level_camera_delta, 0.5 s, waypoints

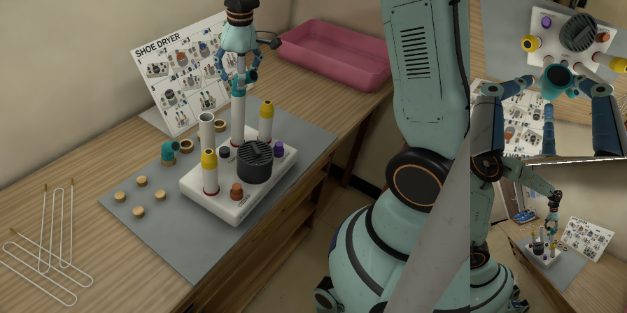R 14 471 765, 0 100 0, -82 0 -57, 60, tips 0 -37 146, 32 19 147, -33 20 146. Base. Camera 756, 0 70 71, 100 -1 0

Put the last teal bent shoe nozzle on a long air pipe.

R478432497501500501502t500499500i502500499m500500500 B500500500
